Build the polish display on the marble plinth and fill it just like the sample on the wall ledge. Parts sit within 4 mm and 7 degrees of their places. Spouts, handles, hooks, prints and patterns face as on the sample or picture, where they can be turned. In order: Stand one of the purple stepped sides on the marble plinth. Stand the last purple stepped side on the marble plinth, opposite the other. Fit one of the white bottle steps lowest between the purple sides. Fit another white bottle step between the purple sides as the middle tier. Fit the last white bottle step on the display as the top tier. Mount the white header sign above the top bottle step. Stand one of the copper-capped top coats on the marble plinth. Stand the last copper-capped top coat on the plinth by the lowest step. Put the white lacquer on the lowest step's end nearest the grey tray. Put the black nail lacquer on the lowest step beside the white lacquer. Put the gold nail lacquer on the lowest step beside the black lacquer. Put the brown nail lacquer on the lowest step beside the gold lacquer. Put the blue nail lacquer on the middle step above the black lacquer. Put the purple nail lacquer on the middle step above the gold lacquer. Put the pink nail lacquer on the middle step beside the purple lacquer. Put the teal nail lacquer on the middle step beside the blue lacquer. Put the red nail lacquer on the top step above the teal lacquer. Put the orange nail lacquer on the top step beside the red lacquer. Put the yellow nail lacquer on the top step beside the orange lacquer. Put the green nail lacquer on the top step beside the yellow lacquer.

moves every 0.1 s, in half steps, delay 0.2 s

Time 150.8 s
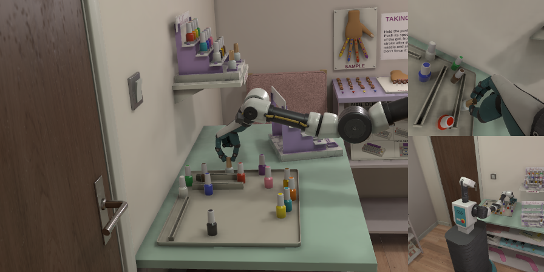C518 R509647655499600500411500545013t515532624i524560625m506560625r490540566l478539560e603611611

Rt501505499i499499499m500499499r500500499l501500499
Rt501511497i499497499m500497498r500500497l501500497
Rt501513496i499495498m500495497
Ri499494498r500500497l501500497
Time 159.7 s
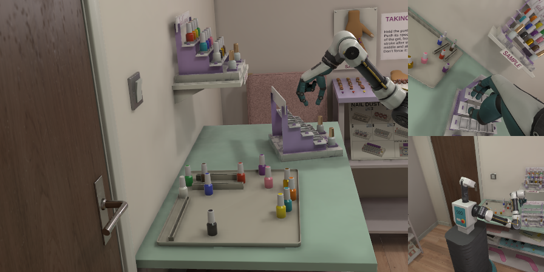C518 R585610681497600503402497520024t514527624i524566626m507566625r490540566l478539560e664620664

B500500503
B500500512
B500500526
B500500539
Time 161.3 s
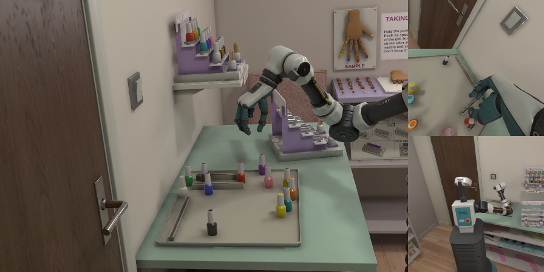C518 R525610610496600501407497463024t514527624i524566626m507566625r490540566l478539560e600620640

B500500535
B500500522
hold
hold
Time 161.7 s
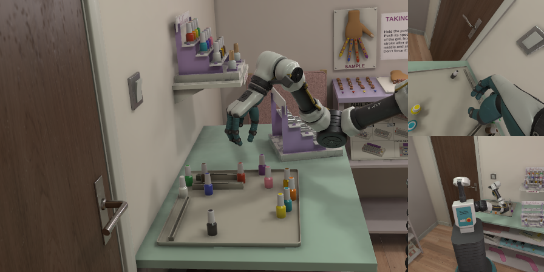C518 R519610593496600501412497453024t514527624i524566626m507566625r490540566l478539560e590620631

hold
hold
hold
R480502508500506500500
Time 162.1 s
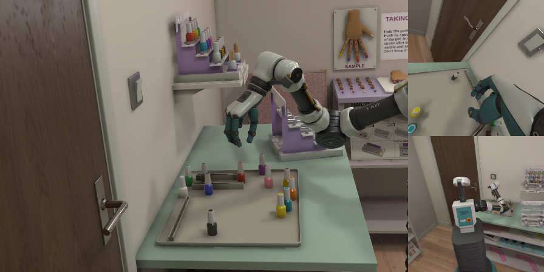C518 R519610593496600501412497453024t514527624i524566626m507566625r490540566l478539560e590620631

R454508520500514500500
R427516529499522498500
R412522535499528498500
R404528541502534499500
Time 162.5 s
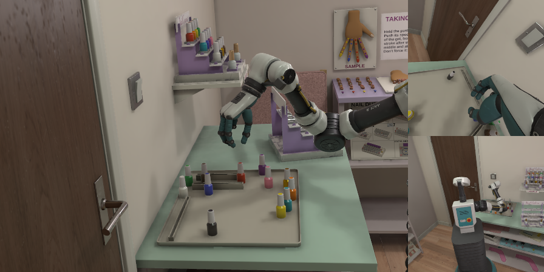C518 R511612597496600500408497461024t514527624i524566626m507566625r490540566l478539560e586621624

R403532544502538499500
R411536549500540500500
R417538553500540500500
R425542560500542500500
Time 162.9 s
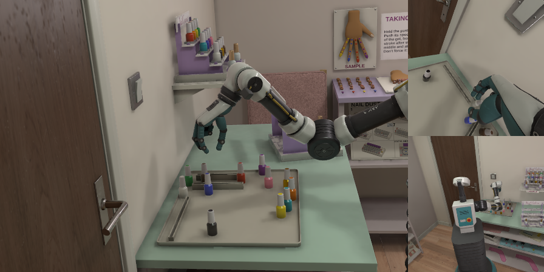C518 R492618605499600500401499484024t514527624i524566626m507566625r490540566l478539560e578620610

R428548561500540500500
R434558560500538500500
R442564549501532502500
R460558535501522502500
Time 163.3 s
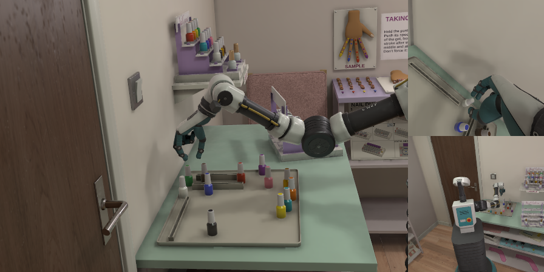C518 R477629617500600499401501510024t514527624i524566626m507566625r490540566l478539560e573613604

R476546519501514502500
R491526509
R499514503
hold
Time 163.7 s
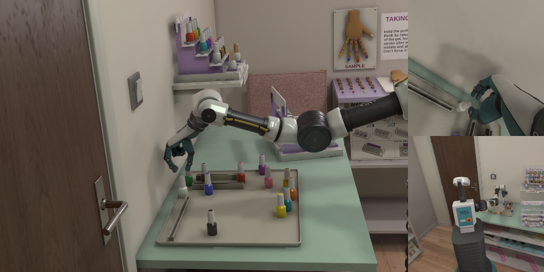C518 R471639622501600499402501521024t514527624i524566626m507566625r490540566l478539560e571609601

hold
hold
R506516499503502501500t501505500i500494500m500495500
R506534499
R507542496t500505500i500494500m500495500
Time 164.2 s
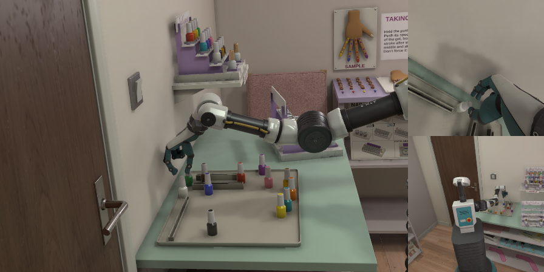C518 R471640622500600500402500521023t515527624i524566626m507566625r490540566l478539560e571610601

R504530498t500504500i500494500m500495500
R504518498t500499500m500495500
R504504500t500501500i499498499m500499500
Rt501507498i499497498m499499499l500500499
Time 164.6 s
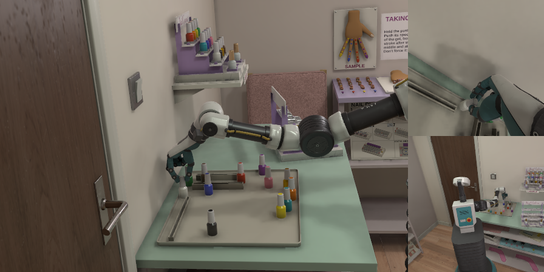C518 R471647622500600501402500522012t515532625i525559626m507559626r490540566l478539560e572614601

Rt501513496i499495498m499498498r500500497l501500497
Rt502515496i498493498m499495498
Rt502513496i498492498m500495498r500500497l501501497
Rr500500497l501501497
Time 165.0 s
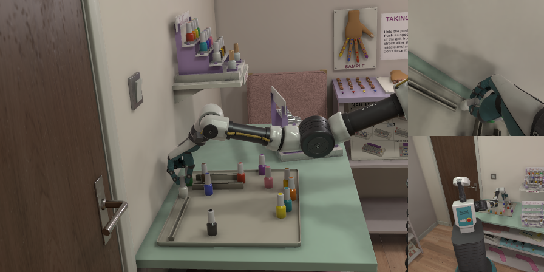C518 R471648622500600501402500522010t515533624i525559626m506559625r490540564l479539558e572614601

R504488500r500500497
R504474500r500500497l500500498
R514452504
R526434511501502502500i498491497r500501497l500500498
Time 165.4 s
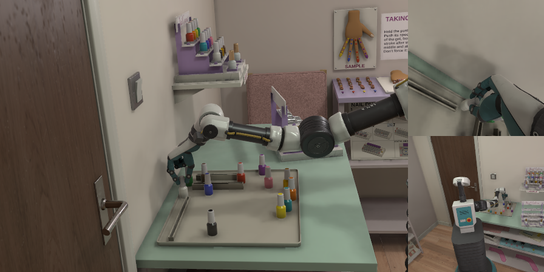C518 R471647622500600501402500522010t515534624i524559626m506559625r490540560l479540555e572613601

R541424521501506502500
R552420527499510503500
R563426530499516503500r499501499l500501499
R576442528498518501500
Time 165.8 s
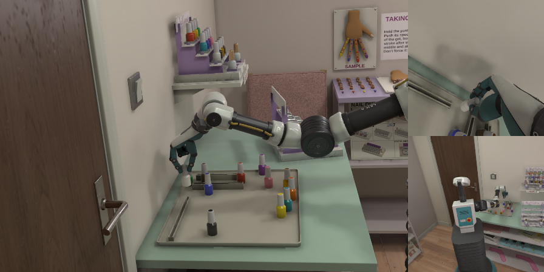C518 R477634626498600501403498526010t515533624i524559626m506559625r491541557l479540552e575616607

R587462524500520500500
R597478517499520498500r500501499l500501499
R600488506499520498500
R598494493498516496500
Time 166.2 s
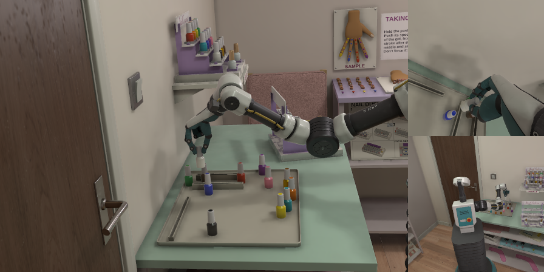C518 R491626631497600501407497536010t515533624i524559626m506559625r490541557l478541552e584622621

R584498483498510496500
R564500480498506496500
R541498483498504496500
hold
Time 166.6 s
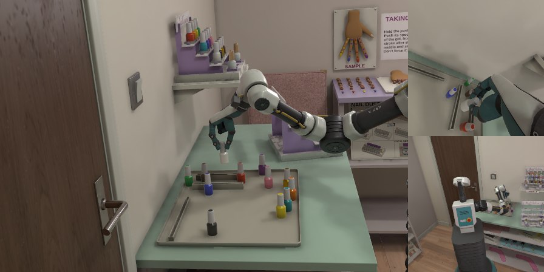C518 R508625629498600501411498545010t515534624i524559626m506559625r490542556l478542551e596623635

R506496494
hold
hold
hold
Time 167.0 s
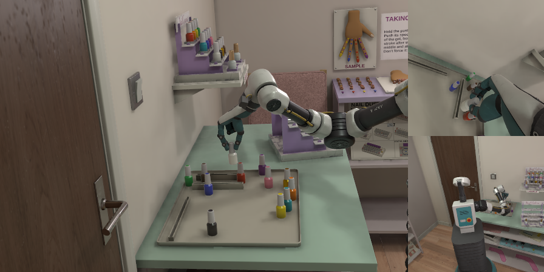C518 R512625628500600500411500546010t515534624i524559626m506559625r490542556l478542551e597623636

B501504493
B503510479
B505517464
Rt501511497r500501500 B507523450
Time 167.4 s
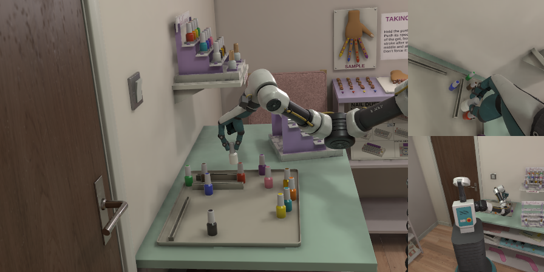C518 R514626630500600500412500548010t515534624i524559626m506559625r490542556l478542551e600623636

B509528439
B510532431
B511535426
B512536423
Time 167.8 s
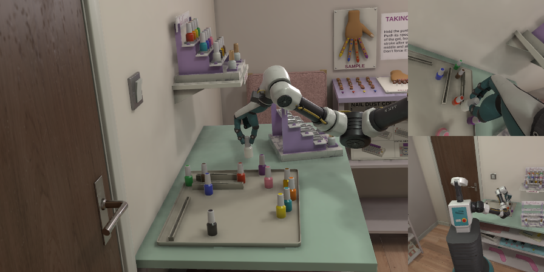C518 R530625643500600500422500562010t514533624i524558626m506558625r490543556l478542551e615623635

B512534425
B510532430
B509528438
B507523449
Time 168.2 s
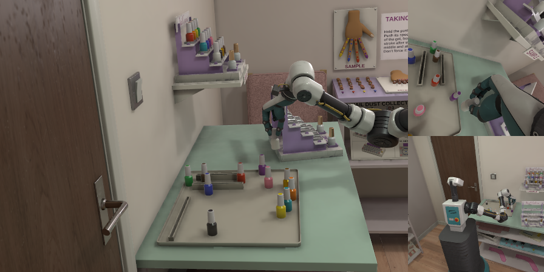C518 R554625656500600500437500577010t514533624i524558626m506558625r490543556l478542551e636623630

B506518461
B503511477
hold
hold
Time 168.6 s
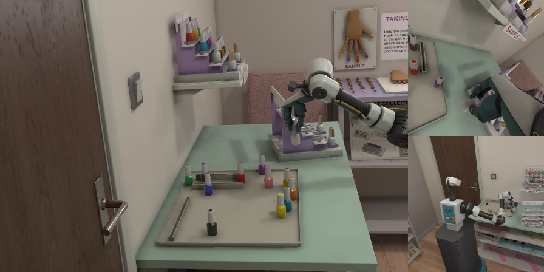C518 R568625661500600500446500584010t514533624i524558626m506558625r490543556l478542551e647623626

R512478510500508500500 B500500500
R520458517501518502500
R528440531503528501500
R530442545503534501500
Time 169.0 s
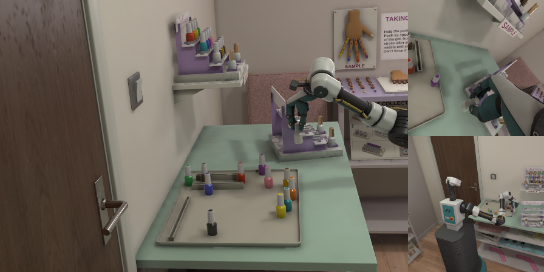C518 R570622664500600500451500587010t514533624i524558626m506558625r490543556l478542551e647621627

R533452562501536502500
R536462569501536502500
R544474572501538502500
R551484566501538502500
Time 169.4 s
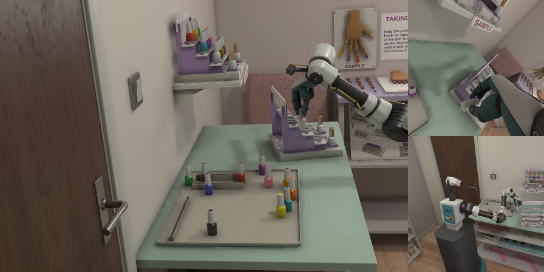C518 R576613675499600501473499596010t514533624i524558626m506558625r490543556l478542551e642616628

R555498561503538501500
R555510557502538499500
R550526553502538499500
R544540545500536500500
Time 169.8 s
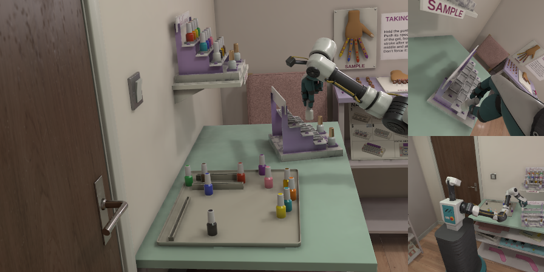C518 R586613688498600502498498600010t514533624i524558626m506558625r490543556l478542551e646612631

R534554534500528500500
R522560525500522500500
R513556511
R506546503503506501500
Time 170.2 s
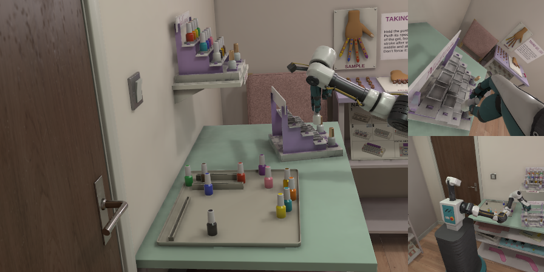C518 R593625697499600501520499598010t514533624i524558626m506558625r490543556l478542551e649613631

R504528498
R501514497
R501502497500500500500
hold
